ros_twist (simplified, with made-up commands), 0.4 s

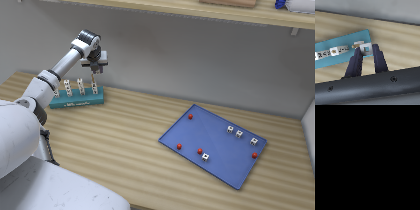R 894 312 184, 36 19 -91, 49 -87 0, 21. Base. Camera 91 -289 867, 69 26 -68, 36 -93 2

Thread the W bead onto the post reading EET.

twist: {linear: {x: -0.013, y: 0.067, z: 0.012}, angular: {x: 0.01, y: 0.01, z: 0.07}}
gripper: {position: 0.000}
cmd_vel: {linear: {x: 0.000, y: 0.000}, angular: {z: 0.000}}
